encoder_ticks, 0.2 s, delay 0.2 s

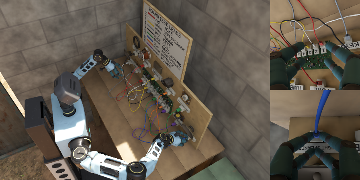R joints 99 44 -121 95 27 -35 -2, 677 -195 82, 83 12 -54, -14 99 1, 7, tips 18 -9 132, 19 15 132, -19 5 130, -19 -7 130. L joints -9 50 41 128 73 -96 -95, 425 398 174, 59 -19 -78, 31 95 0, 39, tips 19 28 131, 19 -28 131, -19 -28 131, -19 28 131. Torso joints 617. Base. Camera 169 -757 1318, 21 63 -75, 95 -31 0
3179,2548,675,3126,2357,1644,2025,7,18,-9,132,19,15,132,-19,5,130,-19,-7,130,1951,2618,2520,3507,2881,956,969,39,19,28,131,19,-28,131,-19,-28,131,-19,28,131,617,0,0,2048

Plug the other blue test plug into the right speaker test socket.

3177,2543,675,3117,2360,1648,2023,0,18,-1,129,19,2,127,-19,-3,127,-19,2,127,1951,2618,2520,3507,2881,956,969,39,19,28,131,19,-28,131,-19,-28,131,-19,28,131,617,0,0,2048
